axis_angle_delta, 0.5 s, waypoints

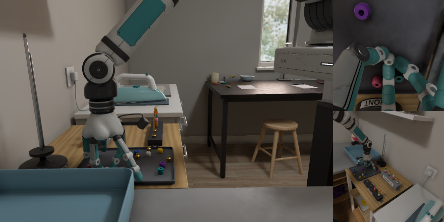R 702 60 19, 0 0 -100, 89 45 0, 11, tips 0 -13 146, 106 -34 135, 9 12 146, -8 11 146, -106 -34 135. Base. Camera 632 669 313, -14 -96 -24, -99 15 -2

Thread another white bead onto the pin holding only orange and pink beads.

position: -1.8 -3.4 4.1; rotation: -0.03 0.02 -1.00 4.1; gripper: 0.0; thumb: 0.0 0.8 -0.4; index: -1.3 0.4 0.8; middle: -0.4 -0.5 -0.3; ring: 0.4 -0.6 -0.3; little: 1.3 0.4 0.8
base: 0.0 0.0 0.0
